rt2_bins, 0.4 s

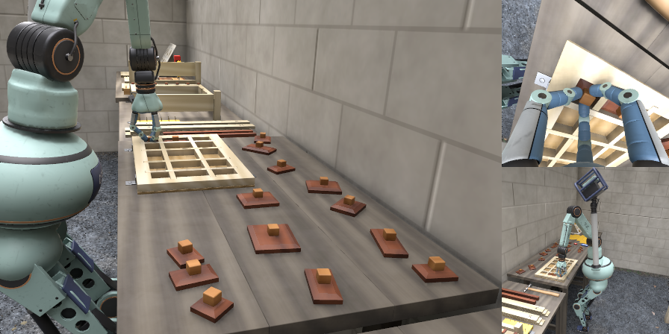R 211 283 33, 5 2 -100, 100 -3 5, 16, tips 0 -13 143, 16 6 144, -16 7 143. Base. Camera 129 -1072 388, 29 90 -32, 96 -29 4

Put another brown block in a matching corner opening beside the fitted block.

0 128 124 148 128 128 126 207 128 124 128 131 130 128 125 130 128 128 128 128
